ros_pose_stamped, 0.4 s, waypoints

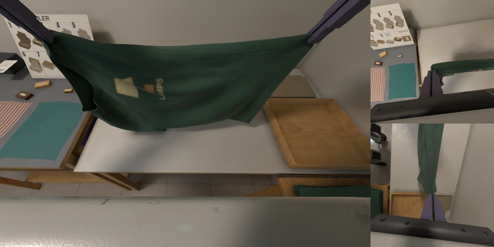R 485 -301 1213, 37 0 -93, 93 0 37, 4. L 484 327 1213, 37 0 -93, 0 -100 0, 2. Base. Head 0 56. Camera 141 0 1358, 56 0 -83, 0 -100 0
right_pose: {position: {x: 0.4853, y: -0.3013, z: 1.2132}, orientation: {x: 0.694, y: 0.696, z: 0.132, w: 0.132}}
right_gripper: {position: 0.0039}
left_pose: {position: {x: 0.4841, y: 0.3274, z: 1.2127}, orientation: {x: 0.982, y: -0.001, z: 0.189, w: 0.001}}
left_gripper: {position: 0.0024}
base: {forward: 0.0000, left: 0.0000, turn_left: 0.000}
head: {pan: 0.002, tilt: 0.979}

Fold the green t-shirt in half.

right_pose: {position: {x: 0.4575, y: -0.3020, z: 1.1903}, orientation: {x: 0.696, y: 0.699, z: 0.116, w: 0.117}}
right_gripper: {position: 0.0000}
left_pose: {position: {x: 0.4565, y: 0.3270, z: 1.1898}, orientation: {x: 0.986, y: 0.002, z: 0.165, w: 0.001}}
left_gripper: {position: 0.0000}
head: {pan: 0.003, tilt: 0.977}
